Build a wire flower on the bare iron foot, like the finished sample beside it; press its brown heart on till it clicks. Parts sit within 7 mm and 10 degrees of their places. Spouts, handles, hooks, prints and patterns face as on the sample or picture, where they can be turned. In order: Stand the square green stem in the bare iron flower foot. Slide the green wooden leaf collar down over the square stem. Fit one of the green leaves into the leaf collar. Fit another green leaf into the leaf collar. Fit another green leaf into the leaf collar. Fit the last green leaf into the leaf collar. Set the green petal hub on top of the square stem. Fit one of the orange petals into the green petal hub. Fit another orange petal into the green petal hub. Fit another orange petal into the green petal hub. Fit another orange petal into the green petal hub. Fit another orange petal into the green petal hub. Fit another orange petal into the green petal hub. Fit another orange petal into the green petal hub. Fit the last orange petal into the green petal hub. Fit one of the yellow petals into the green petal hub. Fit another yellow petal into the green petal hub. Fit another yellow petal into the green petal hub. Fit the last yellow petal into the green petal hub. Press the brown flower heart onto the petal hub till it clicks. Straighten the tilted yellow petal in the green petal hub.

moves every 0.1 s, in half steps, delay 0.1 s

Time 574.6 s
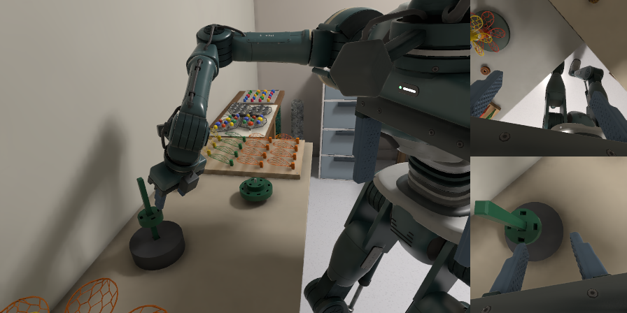C528 R457594397468587538576500565048e485522447 L534544305500600500470500596110e599476270

R563504607499584498500
R548506605502586499500
R536508602502586499500
R529508598502586499500
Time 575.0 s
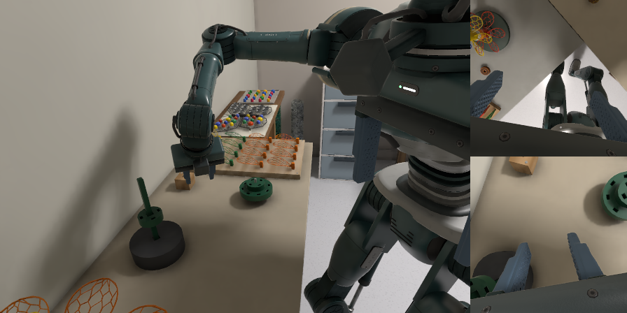C528 R469595416491587549598500517048e487523458 L534544305500600500470500596110e599476270

R524508595500586500500e533508578
R521512592500584500500e536510573
R518512590500584500500e542508573
R517514591502586499500
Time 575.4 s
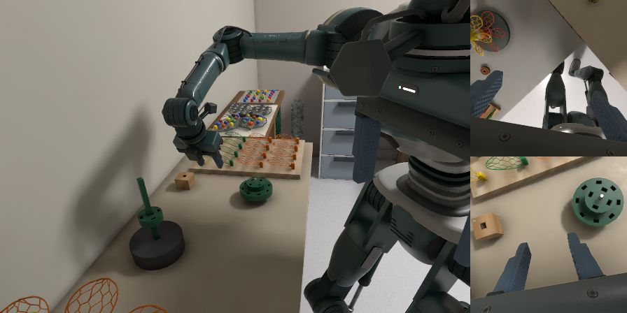C528 R474597436522587545590500456048e494526475 L534544305500600500470500596110e599476270

R516516589500586500500
R516518589500584500500
R517520593500582500500
R518524597500580500500
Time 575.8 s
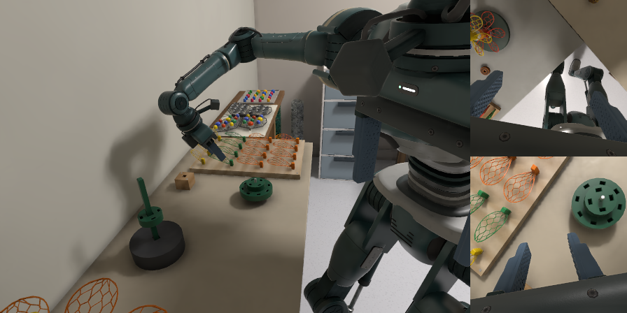C528 R478601457546587520539500408048e509529494 L534544305500600500470500596110e599477270

R522530604500580500500
R525532599502572499500
R527530584502554499500
R520530554500532500500
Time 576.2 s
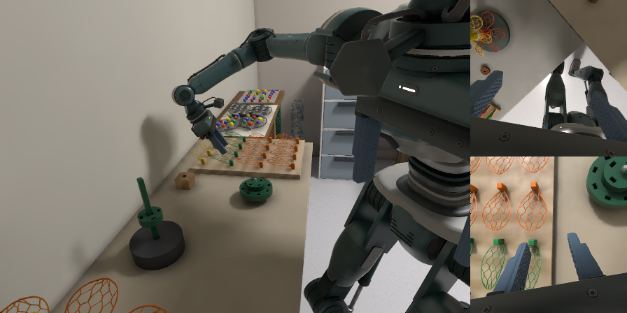C528 R483607478550586492485500401048e523532504 L534544305500600500470500596110e599477270

R512534526500514500500
R504528507
R500514500
hold
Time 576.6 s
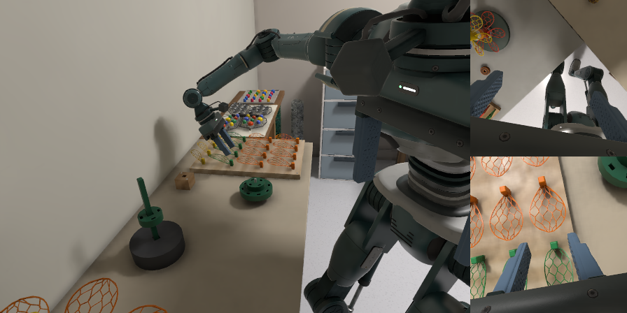C528 R485613484549586487475500403048e524533504 L534544305500600500470500596110e599477270

hold
R501514496500502500472
R502528493e488502493
R503534495499502498500e483498491
